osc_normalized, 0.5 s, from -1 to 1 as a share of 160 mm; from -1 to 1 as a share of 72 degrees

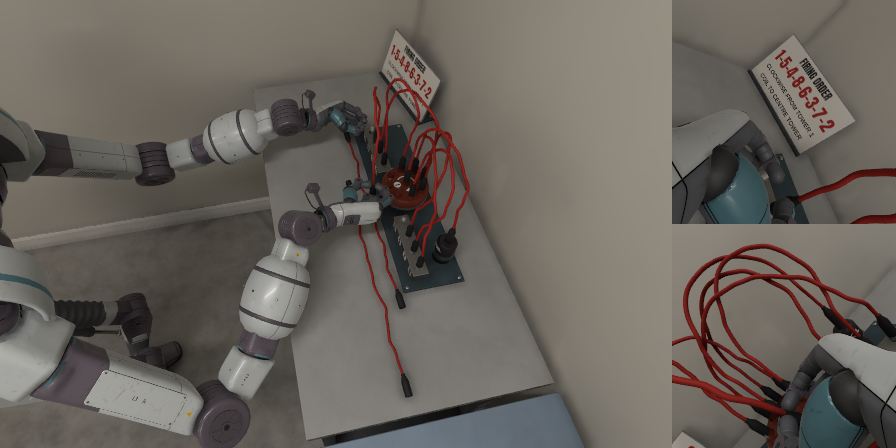R 886 -107 963, 71 66 -24, 65 -75 -13, 0, tips 23 45 133, 27 71 136, 9 56 78. L 999 133 909, 67 -68 -31, -61 -74 28, 9, tips 25 -38 134, 26 -79 135, 9 -54 93. Base. Camera 491 -655 1835, 24 47 -85, 89 -46 0

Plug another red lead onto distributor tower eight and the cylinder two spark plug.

[0.374, -0.062, 0.009, 0.014, 0.012, -0.263, 1.00, 0.008, 0.040, -0.018, 0.010, -0.038, -0.024, 0.000, 0.000, 0.000, -0.488, -0.058, 0.057, 0.025, -0.117, -0.230, 0.86, 0.000, 0.000, 0.000, 0.000, 0.000, 0.000, 0.000, 0.000, 0.000, 0.000, 0.000, 0.000]
